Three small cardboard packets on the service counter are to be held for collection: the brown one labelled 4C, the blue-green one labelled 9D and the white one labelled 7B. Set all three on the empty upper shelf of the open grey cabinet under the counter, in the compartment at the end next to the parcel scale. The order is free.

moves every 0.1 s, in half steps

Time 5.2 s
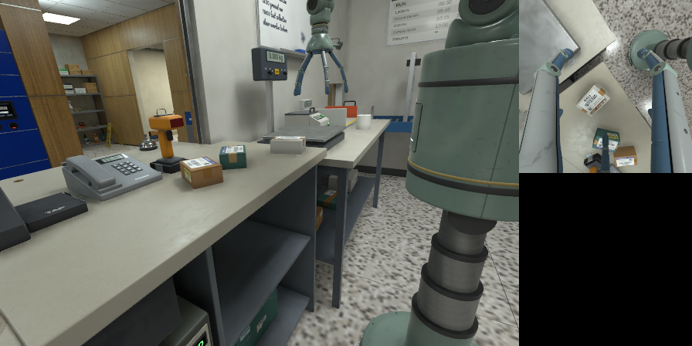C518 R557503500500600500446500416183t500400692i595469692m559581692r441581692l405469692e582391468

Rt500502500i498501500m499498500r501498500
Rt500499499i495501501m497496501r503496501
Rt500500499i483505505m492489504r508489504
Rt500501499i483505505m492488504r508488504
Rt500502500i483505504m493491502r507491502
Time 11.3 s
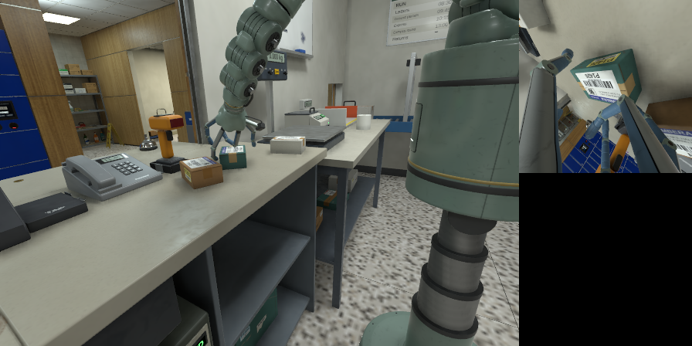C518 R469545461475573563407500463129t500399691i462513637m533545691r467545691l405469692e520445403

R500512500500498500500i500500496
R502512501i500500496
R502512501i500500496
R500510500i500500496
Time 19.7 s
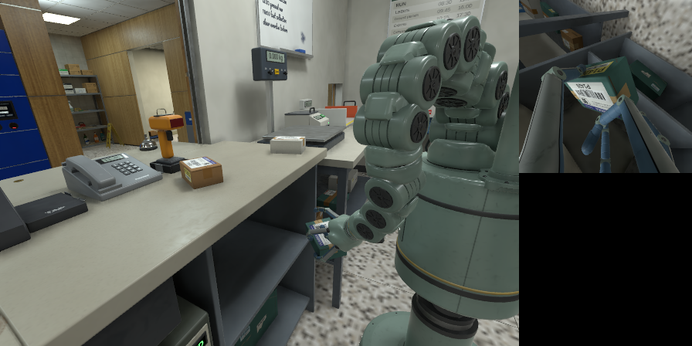C518 R544616421479565573410515460088t500430697i462512616m527537694r480528694l405469692e550515350

R502510501
hold
Re500500500
hold
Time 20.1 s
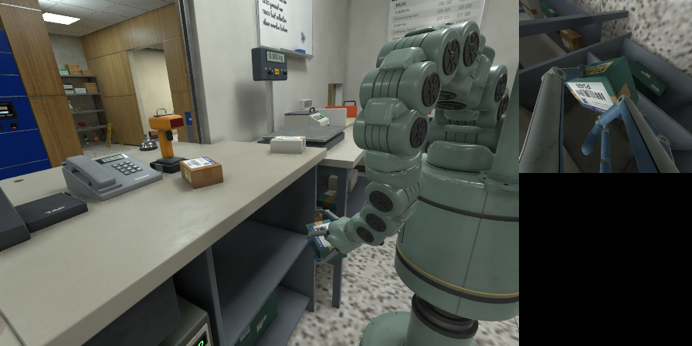C518 R544618421479565573410515460088t500430697i462512616m527537694r480528694l405469692e550517349

R500500500
Re498500499
hold
hold
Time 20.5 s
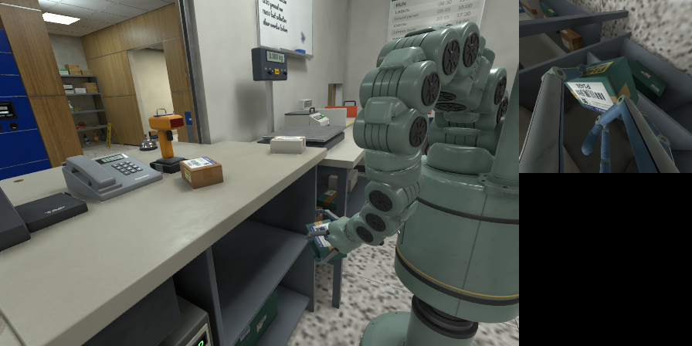C518 R544618421479565573410515460088t500430697i462512616m527537694r480528694l405469692e550517350

R490508507498498499500
R477514516497496497500
R461524526497492497500
R449532533495486496500
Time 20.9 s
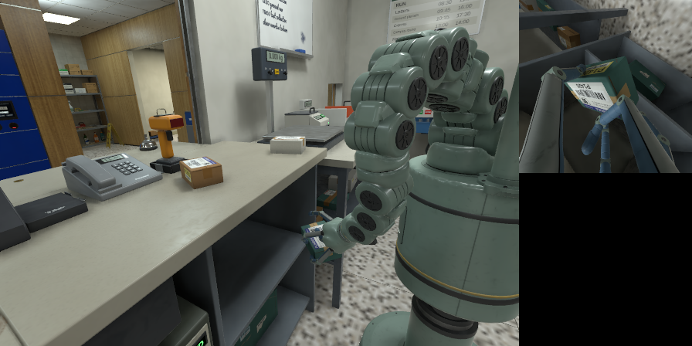C518 R539621424478567571411516457088t500431697i462512616m527537694r480528694l405469692e547519354

R436540542494478498500
R428546548492472498500
R426548548492468500500
R426548548491466502500
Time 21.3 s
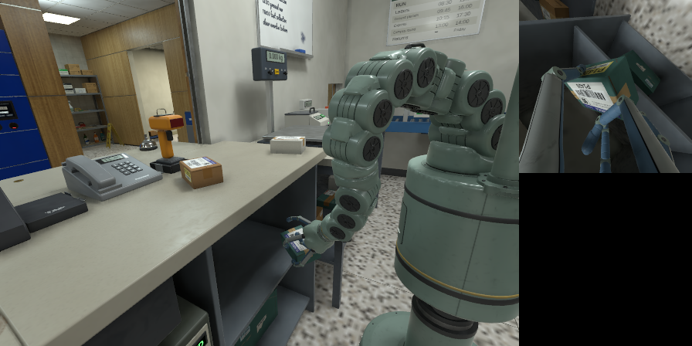C518 R523630433467570563421515441088t500431697i462512616m527537694r480528694l405469692e541526367

R430546542493464502500
R435544538493462502500t500510500
R440542535491462504500t500512500
R441542531490462506500t500515501
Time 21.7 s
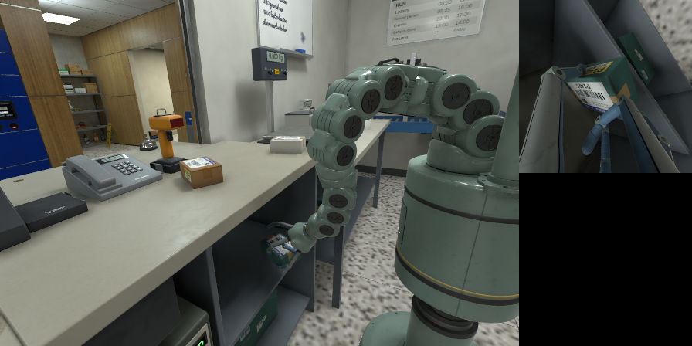C518 R508640441451573548439510422088t500430697i462512616m527537694r480528694l405469692e537533388

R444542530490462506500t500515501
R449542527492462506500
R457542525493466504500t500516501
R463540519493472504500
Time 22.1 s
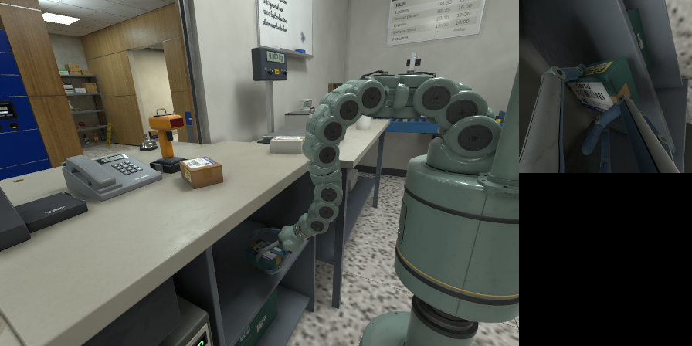C518 R496649445439573530460504408088t500430697i462512616m527537694r480528694l405469692e539540415

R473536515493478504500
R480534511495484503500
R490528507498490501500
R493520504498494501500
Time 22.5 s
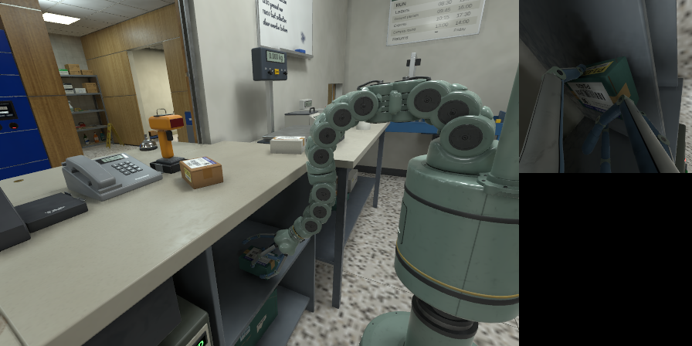C518 R491656447435573520471501404085t500432697i462512616m525535694r480528694l405469692e542547432

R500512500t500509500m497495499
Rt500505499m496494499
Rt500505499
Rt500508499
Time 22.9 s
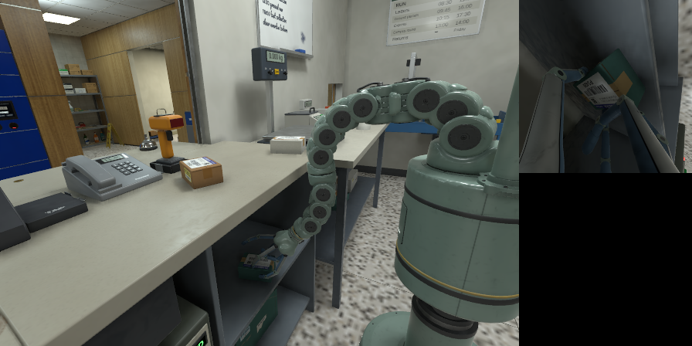C518 R490657447434573519472499404079t500436697i462512616m525534694r482525693l405469692e543548434

Rt500511499
Rt500488499m506508501r494508501
Rt500488499m506509501r494509502
Rt500488498m506509500r494509501
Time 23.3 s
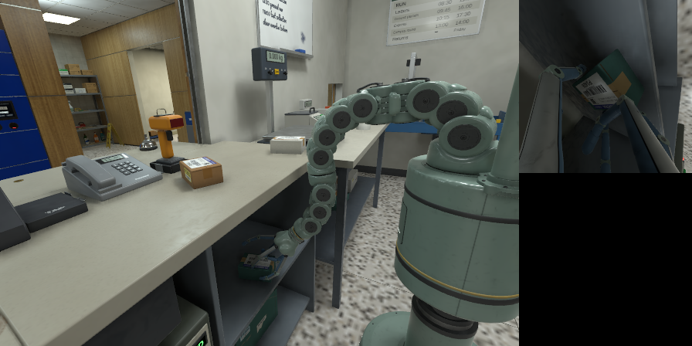C518 R491658447434573519472499404095t500428695i462512616m529540695r477531694l405469692e543548434

Rt500488498m503504498r496505499
Rt500488497m502503498
Rt500490498m502502498r498503498
Rt500493499m501501499r497504499
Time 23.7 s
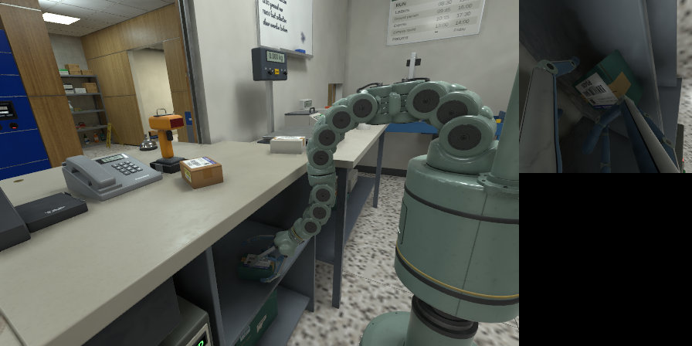C518 R491658447434573519472500404112t500415692i462512616m532545693r474536693l405469692e543548434

Rm500500499r497505499
Rt500496500r496505499
Rt500496499r496505499
Rt500496499
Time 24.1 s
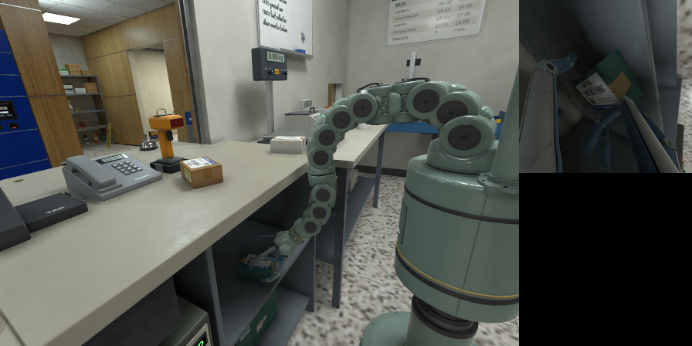C518 R491658447434573519472500404123t500407692i462512616m533545692r469543692l405469692e543548434

Rt500496499
hold
R502498499t500497500
R507488496
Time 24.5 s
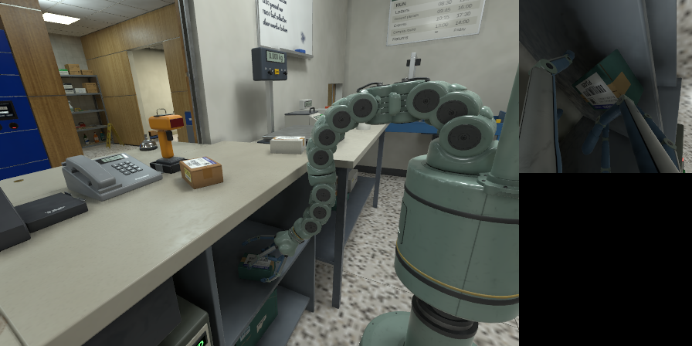C518 R491657447434573519472500404127t500402691i462512616m533545692r467545692l405469692e543548434

R515474492t500497500
R523456479497504495500
R524442467497508489500
R518430451495514482500
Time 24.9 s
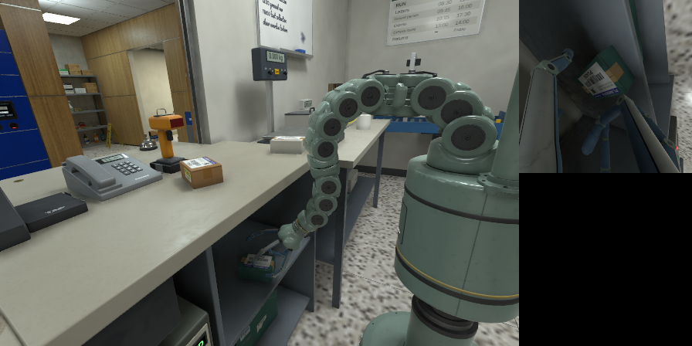C518 R496650443438576519470499405129t500399691i462512616m533545692r467545692l405469692e541538422

R510422436494520477500
R508424421493524473500
R506426414493526473500
R514430413495526474500
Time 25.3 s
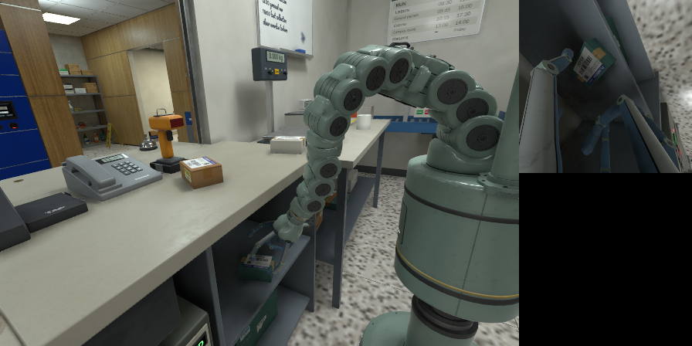C518 R499632426456587524453501412129t500399691i462512616m533545692r467545692l405469692e537517394

R521430412496526476500
R527430414497524480500
R534430418499522481500
R539428422502520484500
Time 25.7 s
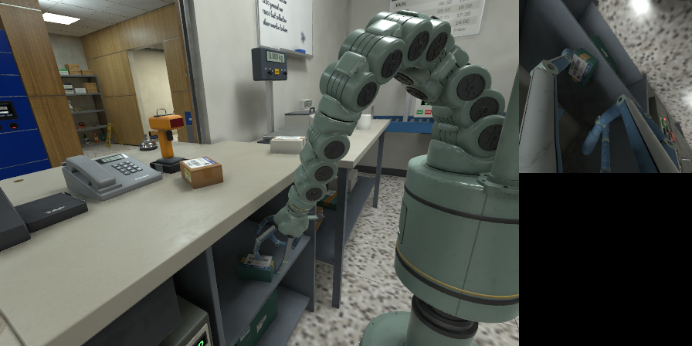C518 R506618409472592529440506420129t500399691i462512616m533545692r467545692l405469692e542499374

R541430422504520487500
R542428425504520487500
R541426429504518487500
R537420429505516489500
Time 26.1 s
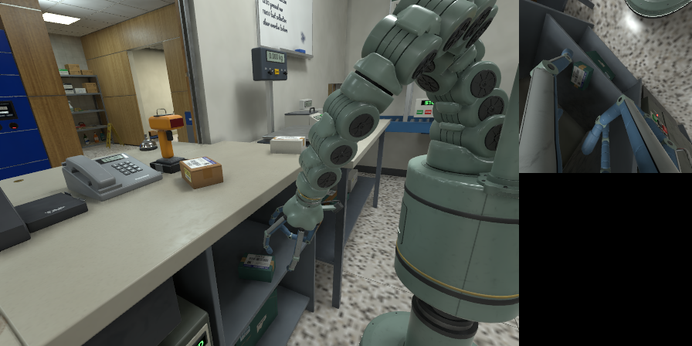C518 R516602394483592535430514430129t500399691i462512616m533545692r467545692l405469692e554487356

R536418431507516491500
R533414436507516491500
R525410443507516491500
R508404450507514491500e518444488
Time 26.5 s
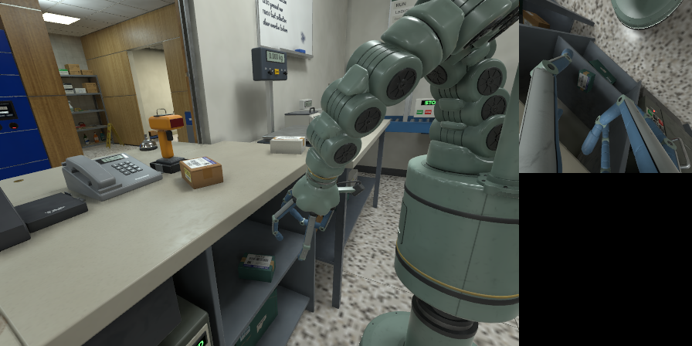C518 R522583382490591541424520438129t500399691i462512616m533545692r467545692l405469692e567477347

R496400463508514494500
R473398480507512498500
R456400494506508502500
R441410508505506505500
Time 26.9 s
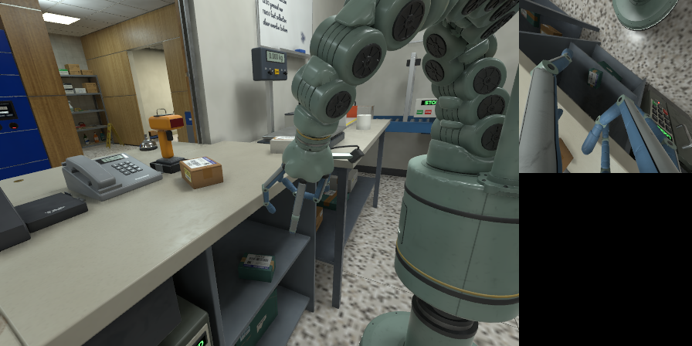C518 R516562379493589545419522445129t500399691i462512616m533545692r467545692l405469692e567466349

R432418520504504507500
R424430533506502508500
R420438542506500510500
R416446547504500514500
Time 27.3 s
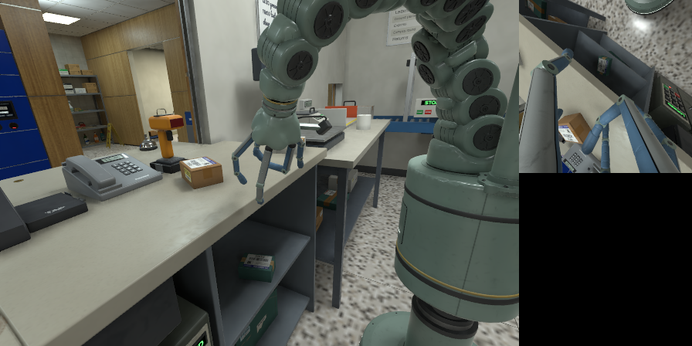C518 R500547386487586549417518447129t500399691i462512616m533545692r467545692l405469692e558462357

R417452551506500514500
R416462555506500514500
R415466557506500514500
R417470559506498516500
